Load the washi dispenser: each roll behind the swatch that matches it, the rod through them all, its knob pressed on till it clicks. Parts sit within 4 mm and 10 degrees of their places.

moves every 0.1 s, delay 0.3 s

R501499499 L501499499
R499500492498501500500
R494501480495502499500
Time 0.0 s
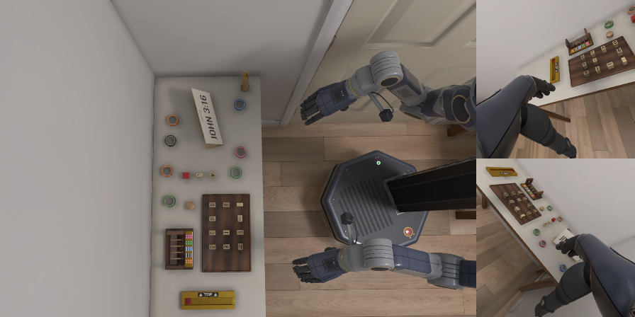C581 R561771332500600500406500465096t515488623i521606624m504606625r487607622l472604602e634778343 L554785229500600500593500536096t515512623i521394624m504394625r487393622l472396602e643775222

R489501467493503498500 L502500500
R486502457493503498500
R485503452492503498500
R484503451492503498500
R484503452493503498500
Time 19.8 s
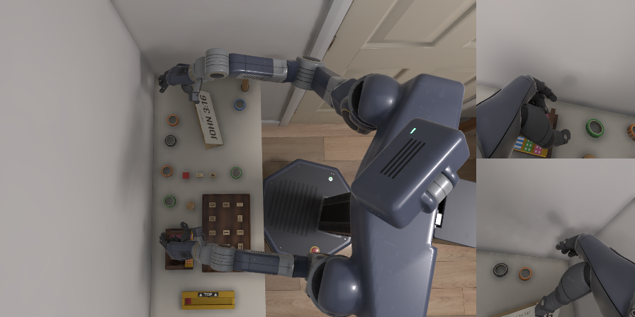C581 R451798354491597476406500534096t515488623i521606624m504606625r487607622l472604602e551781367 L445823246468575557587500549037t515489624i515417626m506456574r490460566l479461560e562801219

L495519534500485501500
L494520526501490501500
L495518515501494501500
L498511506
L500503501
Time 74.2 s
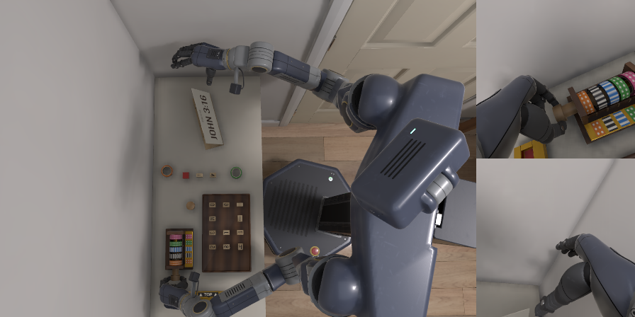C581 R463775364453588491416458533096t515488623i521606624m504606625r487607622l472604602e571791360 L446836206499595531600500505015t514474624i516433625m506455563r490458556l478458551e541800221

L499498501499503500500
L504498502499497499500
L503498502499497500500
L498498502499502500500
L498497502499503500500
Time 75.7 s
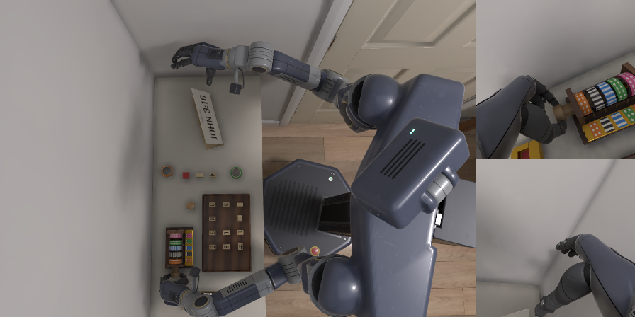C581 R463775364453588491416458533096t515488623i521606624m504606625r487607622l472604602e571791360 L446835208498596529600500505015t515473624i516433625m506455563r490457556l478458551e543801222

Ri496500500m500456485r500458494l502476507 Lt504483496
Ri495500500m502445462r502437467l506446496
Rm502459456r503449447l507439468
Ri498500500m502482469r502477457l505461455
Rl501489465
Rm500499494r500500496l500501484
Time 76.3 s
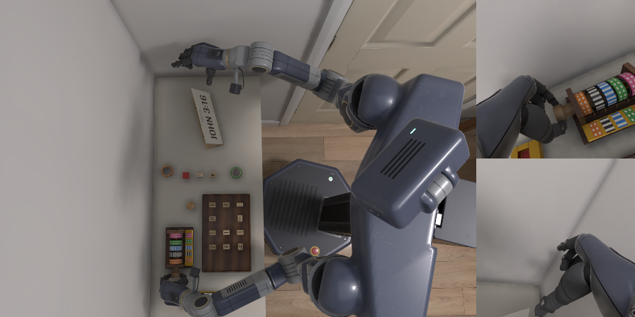C581 R463775364453588491416458533076t515488623i517605624m505553599r488550603l476563606e571791360 L446835208498596529600500505015t515474624i516433625m506455563r490457556l478458551e543801222

Rt500501500i500499500m500500495r500501495
R501503493503496500500t500509501i500491501l501500497
R500508483508490499500t500513501i500489501
R500513473511487499500t500515501i500485501r500500499
R500517464512486499500t500513500i500486500
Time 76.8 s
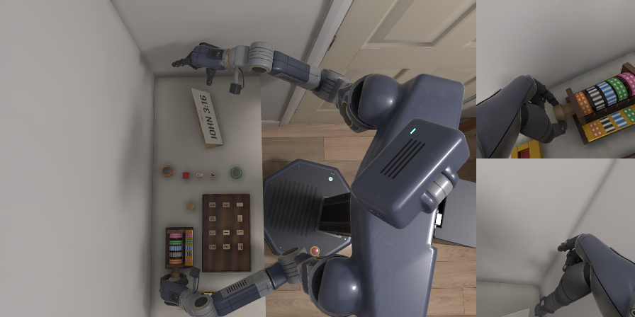C581 R463775364453588491416458533071t515488623i516605624m506543576r490540569l478539561e571791360 L446835208498596529600500505015t516474624i516433625m506455563r490457556l478458551e543801222

R500520458512486498500t500513500i500487500
R500522454512485498500t500503500i500498500
R500523453511485499500t500512500i500490500m500500499r500500499l500501499e502505489
R500524452511486499500t500503500i500496500m500500501r500499500e501504490
R500525452511487499500t500503500i500495500r500499500e498504491
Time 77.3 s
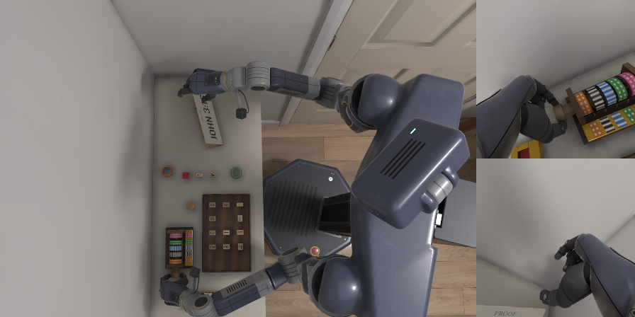C581 R463785346457590499410457501038t515510624i516582625m506544574r490540566l479539560e572794355 L446835208498596529600500505015t516474624i516433625m506455563r490457556l478458551e543801222

R500525451511487499500t500503500i500495500m500500501r501500500e495503492
R500525452511486499500t501516497i501483497m500500497r500501498l500500498
R499526452511486498500t500501500i500501500m500500499r500501500l500499501
R499526453511487498500
R500526453510487499500i499510501m500500502r500500501
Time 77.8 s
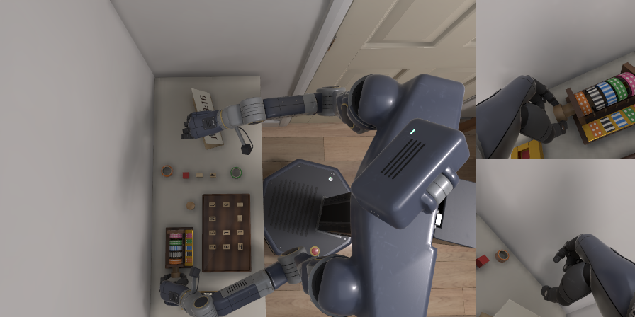C581 R463797322458591506412461471030t515515624i516576625m506543575r490540566l479540559e572796349 L446835208498596529600500505015t516474624i516433625m506455563r490457556l478458551e543801222

R500526453510486499500m500500501
R500527453511486499500
R499528454511486499500e468491499
R499528455511486499500e464489497
R498528457511486499500
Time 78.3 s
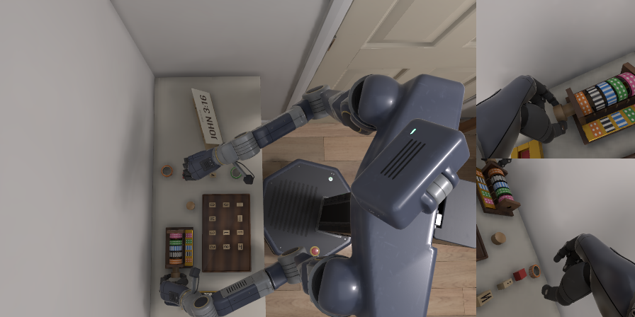C581 R462812296458590514423473442029t515516624i515577625m506543574r490540566l478539560e563795348 L446835208498596529600500505015t516474624i516433625m506455563r490457556l478458551e543801222

R498528460511486499500
R497526468510486499500
R497524477510486499500
R498516487507490499500
R499506496
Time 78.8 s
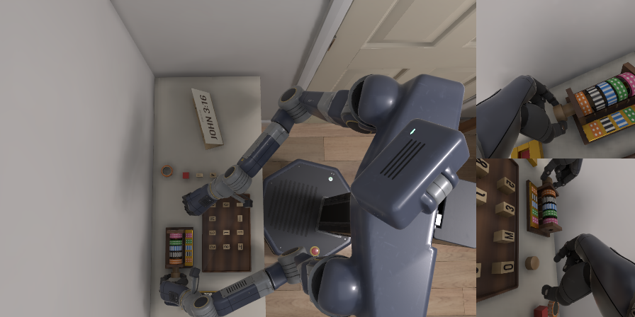C581 R460830270455586523443492418029t515516624i515577625m506543574r490540566l478539560e544790344 L446835208498596529600500505015t516474624i516433625m506455563r490457556l478458551e543801222

hold
hold
hold
hold
R502500501
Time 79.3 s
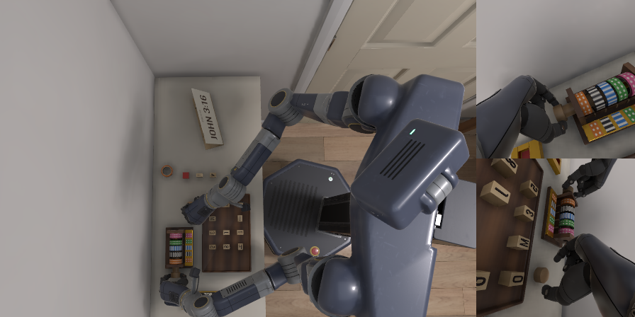C581 R459835265453585525453500412029t515516624i515577625m506543574r490540566l478539560e536786341 L446835208498596529600500505015t516474624i516433625m506455563r490457556l478458551e543801222

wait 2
R500500501
R498507502
R496513504
R497513503
R497510502t500506500i500496500
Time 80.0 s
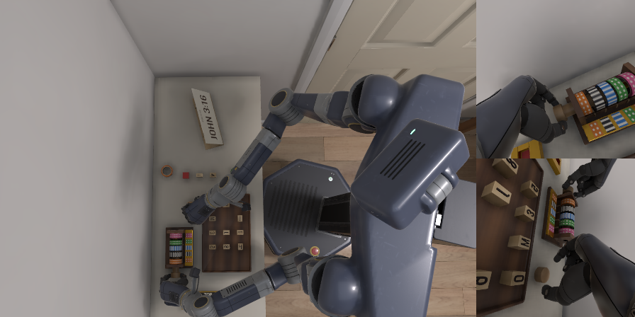C581 R459835265453585525453500412029t515516624i515577625m506543574r490540566l478539560e536786341 L446835208498596529600500505015t516474624i516433625m506455563r490457556l478458551e543801222

R499506502t500513500i500489500
R500502501t500513500i500489500
Rt500501500i500497500
Rt500504499i500496499m500500499r500500499l500501499
Rt501509498i501491498m500500497r500500497l501500497
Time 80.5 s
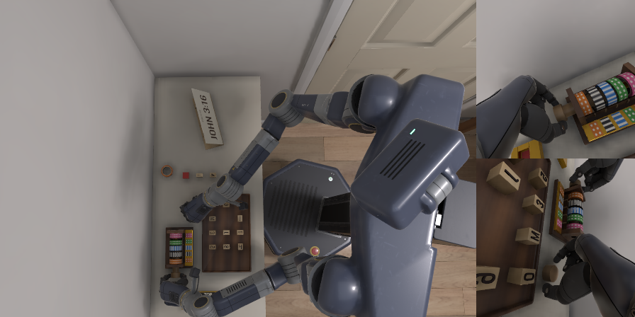C581 R457841267453585525453500412022t515521625i515573625m506543574r490540566l478539560e537787340 L446835208498596529600500505015t516474624i516433625m506455563r490457556l478458551e543801222

Rt501513497i501489497l501501497
R501498501t501511497m500500497r500500497
R501491501498501499500i501489497m500500497r500500497l501501497
R500484501495503497500m500500497
R498483502491506495500m500500497r500500497l500500498
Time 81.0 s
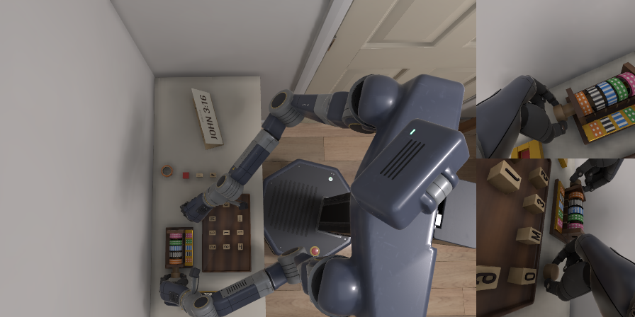C581 R457842267453585525453500412013t515528624i515567625m506543572r490540564l479539557e537787340 L446835208498596529600500505015t516474624i516433625m506455563r490457556l478458551e543801222

R497486503488507493500t500510498i502489498m500500497r500500497l500500498e497496507
R496489504486508492500
R496490504486508491500m500500497r500501497l500501498
R496490504486508491500
R495490505487508492500
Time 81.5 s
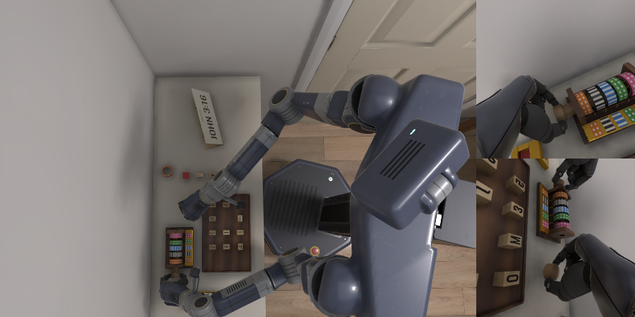C581 R456835267462591517446493416013t515528624i515567625m506543567r490540560l479540554e536786343 L446835208498596529600500505015t516474624i516433625m506455563r490457556l478458551e543801222

R495492505487508492500m500501498r499501499l500501499
R495492505486508492500
R495492504486508492500
R496493504487508492500r500501499
R495494505487508492500
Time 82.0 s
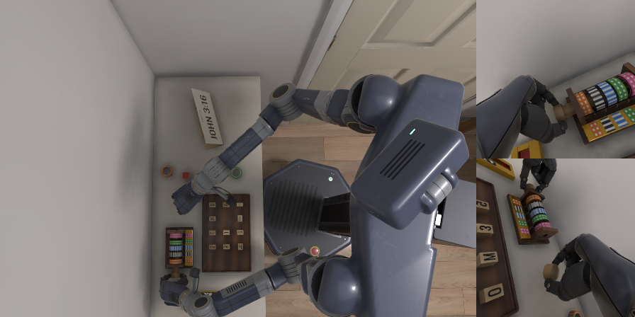C581 R454831268477597499433484428013t515528624i516567625m506544564r490541557l479541552e536785345 L446835208498596529600500505015t516474624i516433625m506455563r490457556l478458551e543801222

R495494505486508492500
R496494505486508492500
R496495505486508492500
R496495505487508492500
R495496505487508492500
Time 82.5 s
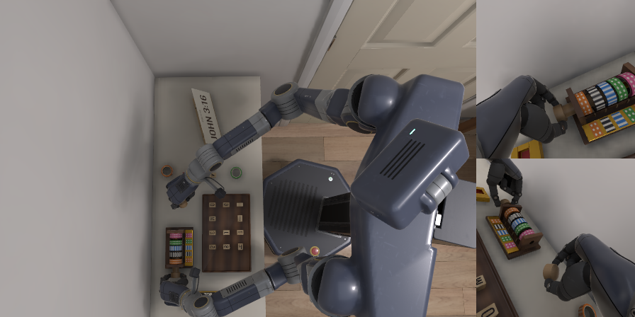C581 R451827270492596474419478446013t515528624i516567625m506544563r490543556l478542551e538786346 L446835208498596529600500505015t516474624i516433625m506455563r490457556l478458551e543801222

R495497505486508492500
R496497505486508492500
R497497505487508492500
R497498504487508492500e502501500
R497499504486508492500
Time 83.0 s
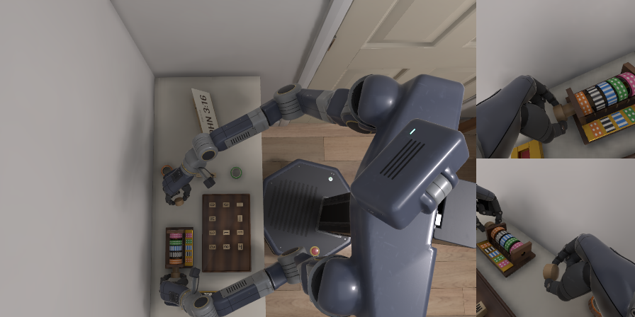C581 R448825272500587450408480465013t515528624i516567625m506544563r490543556l478542551e540787346 L446835208498596529600500505015t516474624i516433625m506455563r490457556l478458551e543801222

R496500505486508492500
R497501504487508492500
R498503503487508492500
R499506502487508492500
R500507502488507493500
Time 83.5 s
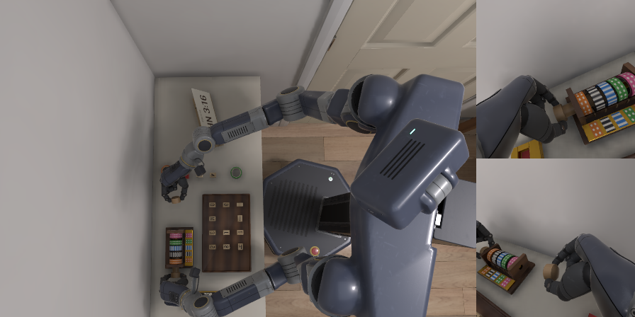C581 R446824273504570429402489484013t515528624i516567625m506544563r490543556l478542551e542789345 L446835208498596529600500505015t516474624i516433625m506455563r490457556l478458551e543801222

R500505502492504496500
hold
hold
hold
hold
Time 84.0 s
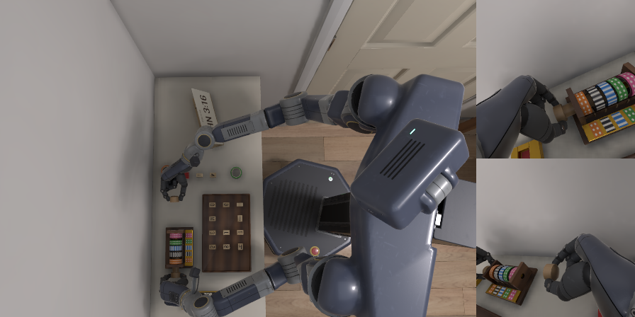C581 R445826274502553415400500498013t515528624i516567625m506544563r490543556l478542551e544791341 L446835208498596529600500505015t516474624i516433625m506455563r490457556l478458551e543801222

hold
R502498499
hold
R501499500
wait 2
R502499489 L501499503499500500500
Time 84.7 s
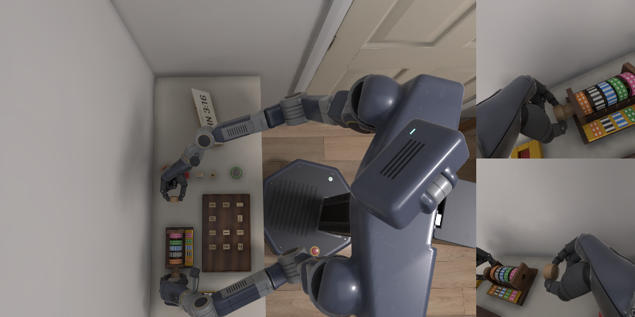C581 R445826274502553415400500498013t515528624i516567625m506544563r490543556l478542551e544791341 L446835208498596529600500505015t516474624i516433625m506455563r490457556l478458551e543801222

R502500477 L501499506499501500500
R502509468 L501499508499501500500
R501519467 L500499507499501500500
R501523473 L500499507499501500500
R502520482500501500500 L500499507499501500500
R502512492
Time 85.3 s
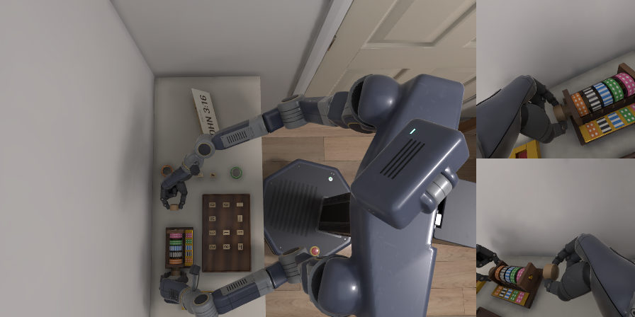C581 R445826267502553415400500497013t515528624i516567625m506544563r490543556l478542551e542791338 L446835209499596528600500504015t516474624i516433625m506455563r490457556l478458551e544801222

hold
hold
hold
R501499497
R501500493
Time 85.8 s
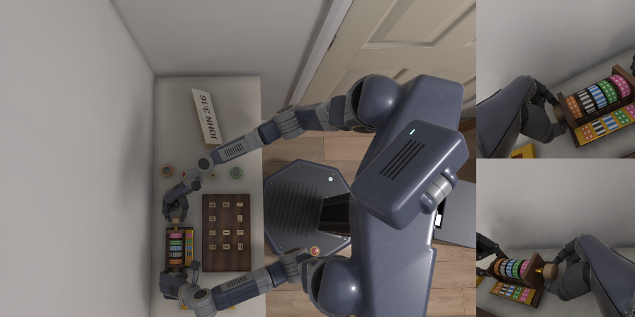C581 R445836256502553415400500498013t515528624i516567625m506544563r490543556l478542551e539791331 L446835212499596527600500503015t516474624i516433625m506455563r490457556l478458551e544801222

R501499493
R501499494t502511497m500501500
R501499494
R501499495
R501499495
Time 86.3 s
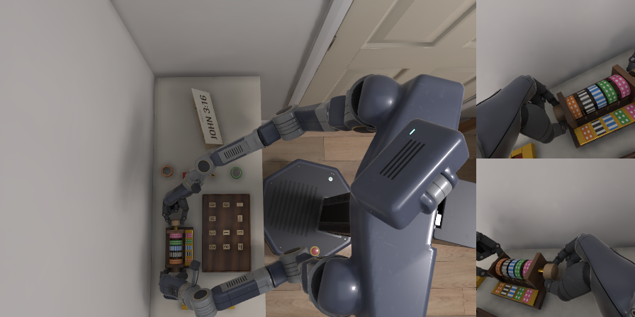C581 R445836254502553415400500498013t515528624i516567625m506544563r490543556l478542551e539790330 L446835212499596527600500503015t516474624i516433625m506455563r490457556l478458551e544801222

R501499496
R501499497
hold
hold
Rt500508498i501492498 Lt501486497i501513497
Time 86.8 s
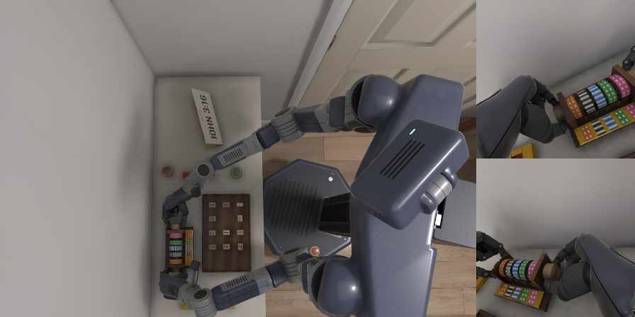C581 R445836251502553415400500498014t516528624i516567625m506545563r490543556l478542551e538790328 L446835212499596527600500503015t516474624i516433625m506455563r490457556l478458551e544801222

Rt500503499i500497499 Lt500495499i500504499
Rt500499500i500501500 Lt500501500i500499500
Rt500498500i500502500 Lt501502500i501498500
Rt500497500i500503500 Lt501503500i501497500
Rt500496500i500504500 Lt500504500i500496500
Rt500494500i500505500m500499505r500500503l501498502 Lt499505500i499495500m500501505r500502503l500500503
Ri500504500m500498507r500499504l501497503 Lm500501506r500503504l500501503
Ri500503500m500498507r500498507l500498505 Lm500500506r500502506l501502506
Rm500500506r500499504 Lm500500506
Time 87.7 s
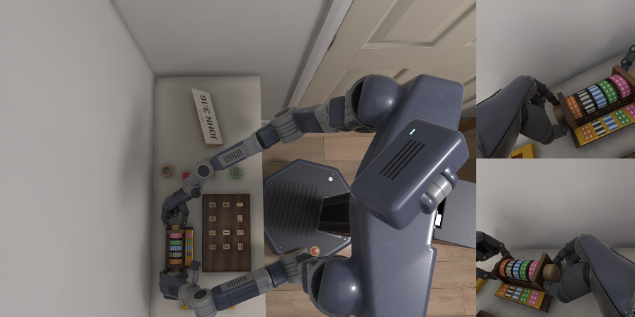C581 R445836250502553415400500498019t516524624i515571625m506545563r490543556l478542551e538790328 L446835212499596527600500503021t516477624i516429625m506455563r490457556l478458551e544801222

R501499502m500500504r500500504l500500503 L502499499m500500505l500500503
R501498507502500500500m500500503r500500502 L502500493504500500500m500500504r500500502l500500502
R502498512505500500500r500500502l501500502e498497513 L501500487509500500500t500495500i500503500r500500503l500501502
R501498511509500500500r500500502e494494517 L501500489514500501500i500504500r500500503
R501497508512500500500t500504500i500496500r500499502l500500502e491491517 L501501493517500501500t500495500i500504500m500500501
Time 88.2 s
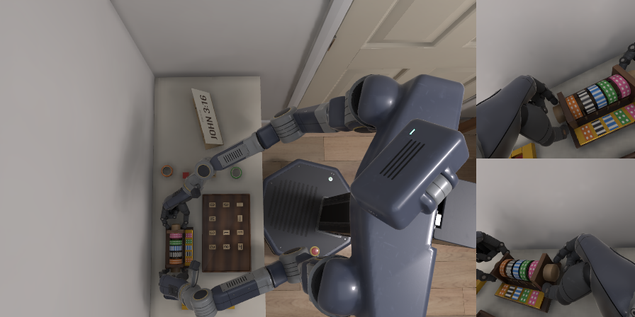C581 R445836251502553415400500498025t516519624i515575625m506544572r490541563l478539557e538790328 L446835212499596527600500503026t515481624i515425625m506456572r490460563l479460557e544801222

R501497506513500500500 L501501494518500500500t500496500i500504500
R501497504512500500500t500504500i500496500l500500501 L501501495519500500500t500496500i500504500
R501498502508500500500t499504500i499496500 L501501496519500500500t500496500i500504500
R501498501i499496500 L501501496517500501500t500496500i500504500
Rt500503500i500495500 L501500497510500501500t500496500i500504500
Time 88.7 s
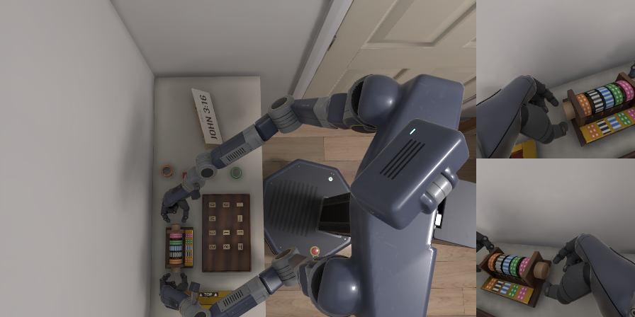C581 R445836256502567426400500498021t516522624i515572625m506543574r490540566l478539559e535787336 L446836208499586551600500503018t516476624i515430625m506456574r490460566l478461559e538800220

Rt500504500i500495500 Lt500496500i500504500
Ri500495500 Lt499496500i500504500
Rt500504500i500495500 Lt499496500i500505500
Rt500504500i501495500 Lt499496500i500505500
Rt500504500i501495500 Lt500495500i500505500
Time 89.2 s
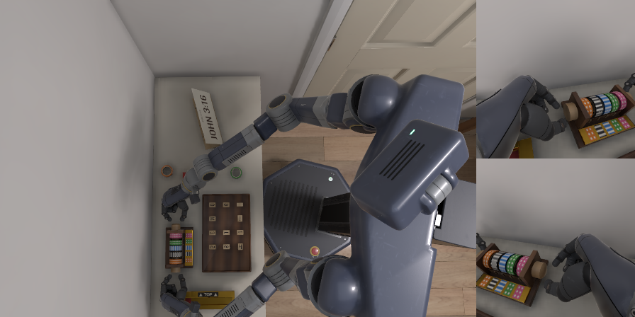C581 R445836256502572431400500498015t515526624i515567625m506543574r490540566l478539560e534786337 L446836206498571570600500503010t516470624i516435625m506456574r490460566l478461559e533798218

Rt500504500i501495500 Lt500499500i500501500
Rt500504500i500495500 Lt501494498i501506498m500500499r500500499
Rt500504500 L502499501t500498500i500502500m500501500r501500500
Rt500504500 Lt501494498i501506498m500500499r500500499
Rt500502499i501497499 Lt501490497i502510497m500500497r500500497l501499498
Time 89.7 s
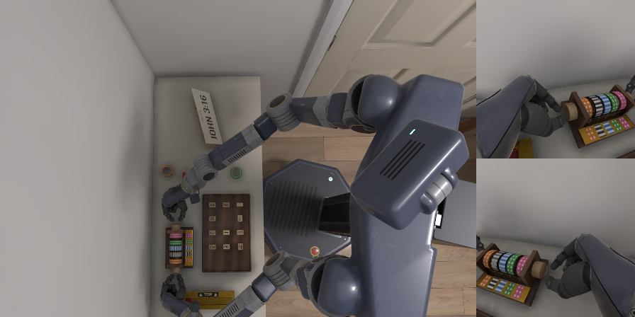C581 R445836256502572431400500498004t515532624i516559626m506543574r490540566l478539560e534786337 L446836206498572570600500503000t515464625i516442626m506456574r490460566l478461559e533799218

Rt500506498i501493498m500500499r500500498l500500499 L501499501t500502501i500498501m500500501r500500501l501500500
Rt499501500i500498500m500500501r500501500l501500500 Lt499500500i500500501m500501500r499500500l501500500
Rt500504499i500496499m500500499r500500499l501500499 Lt500499500i500501500m500500498r500500499l500500499
R502499500t500498501i500502501m500500501r500500501l500500501 L501499502t500501500i500499500m500500501r500500501l500500501
R502499498t500500501i500503501 L502499504t500502501
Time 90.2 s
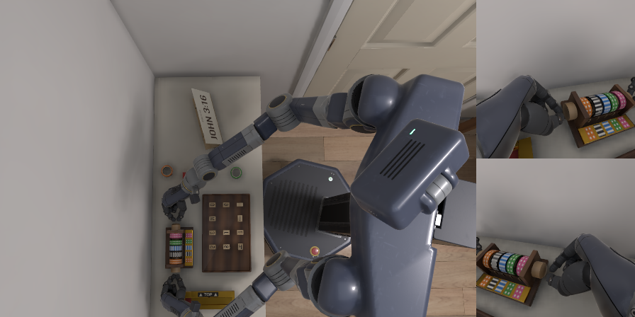C581 R445836256502572431400500498000t516538623i517553625m506543574r490540566l478539559e534786337 L446836206498572570600500503000t516459623i517447624m506456572r490460564l479461558e533799218

R502499496t500499501 L502499505
R502499496 L501499505
R502499496 L501499505i499500500
R502499496 L502499505
R503499495i500500499 L502499507
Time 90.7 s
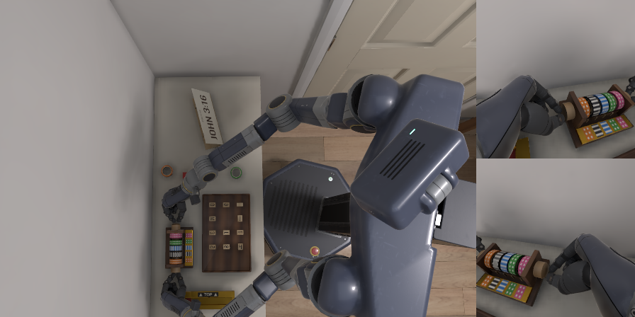C581 R445836256502572431400500498000t515538624i517554626m506543574r490540566l478539560e534786336 L447836207498572570600500503000t515461624i517445625m506457574r490460566l479461559e534799219

R504499493 L502499509
R504499491 L502500510i500499501
R505499490 L502500512
R505498490 L502500512
Rt502504499i500498499l501500499
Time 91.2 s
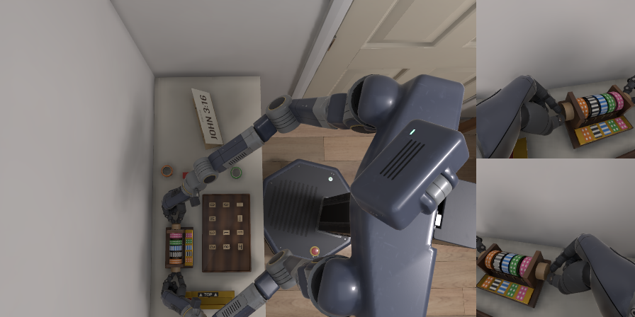C581 R445836255501573431400500499000t514538624i516556625m506543574r490540566l478539560e534786336 L447835208497572569600500504000t515462625i516445625m506457575r490460566l479461560e535799219

Rt503508498i501494498m500500497r500500497l501500498
Rt503510497i501492498l501500497
Rt503511496i501491497m500500497r500500497
R505498494t503509497i501492497 L502500507t502504500i500496500
R504498502t504503499i501497499m500500501r500500501l500500501 L501500500t502505500
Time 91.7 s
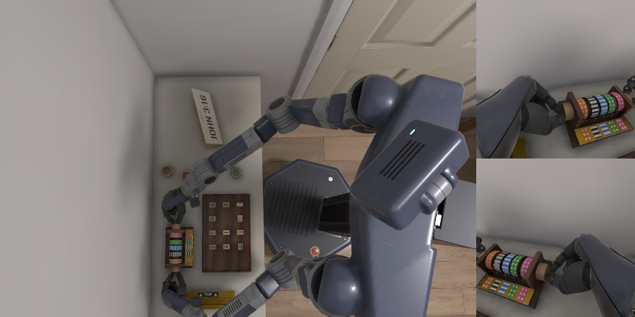C581 R445836254501573431400500500000t513539624i516556625m506543573r490540565l479539559e534786335 L447835209496573569600501505000t514461624i516445626m506457575r490460566l479461560e536799219

R505493510500498500500t503495501i500503501m500500502r500500502l500500502 L503494491500502500500i500496500
R508482517503499500500t502493501i499506501 L508483483496501500500t500502500i499497500
R513471522507500500500t501488501i498511501m500500502r500500502l500500502e512503519 L513471479493500500500t499507500i499492500
R517464525509500501500t500482501i498518501e513502520 L517463477491500500500t499515500i499485500
R519460526510500501500t500477500i499523500 L519460476490500499500t499522500i499478500
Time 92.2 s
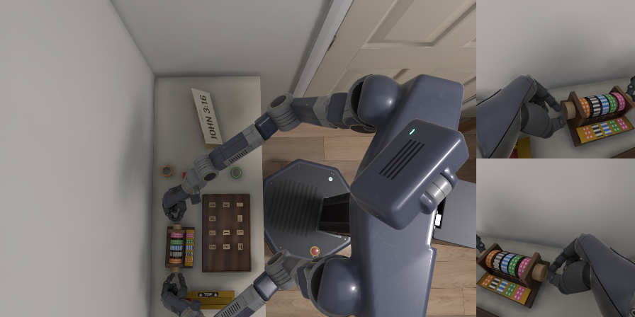C581 R446834257502573432400500498000t515539624i517555625m506543573r490540564l479539558e535786337 L447834206498573569600500503002t516466624i516441626m506457575r490460566l479461560e534799219

R519460525510500500500t500474500i500526500 L519460476490500499500t500525500i500476500
R516465522509499499500t500481500 L516464479492500500500
R513472518507499499500 L513471484494501500500
R509481512505500500500 L509481489496501499500
hold
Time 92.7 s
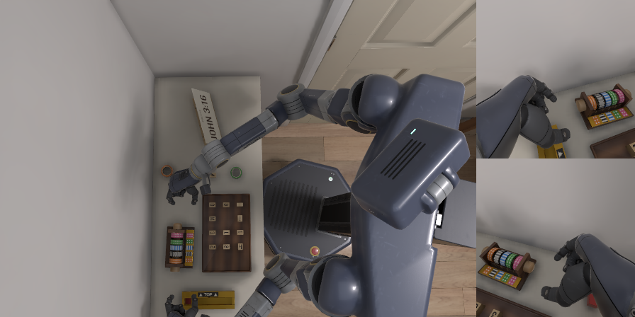C581 R455814271500584445400499499040t515510625i515585626m506543574r490540566l479539560e542788346 L456814193498584555600500503041t515491625i515414626m506457575r490460566l479461560e533798216

R502498501 L502498500499500500500
R501499500500499499500 L501499501
hold
hold
hold
